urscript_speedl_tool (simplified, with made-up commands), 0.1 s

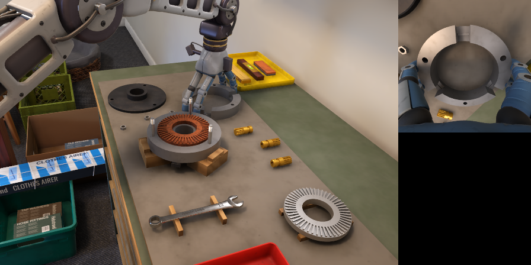R 52 457 835, 0 100 0, 62 0 78, 126, tips 19 -84 140, 18 84 140, -18 85 140, -18 -85 139. Base. Camera 483, 2 56 83, 100 -4 0

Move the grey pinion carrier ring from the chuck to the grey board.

speedl(in_tool([-0.002, 0.003, 0.015, 0.00, 0.00, 0.00]), a=5)
rq_move(0)
set_thumb([0.006, -0.071, -0.023])
set_index([0.000, 0.131, -0.024])
set_middle([0.000, 0.138, -0.025])
set_ring([0.000, -0.136, -0.027])
set_base([0.000, 0.000, 0.00])
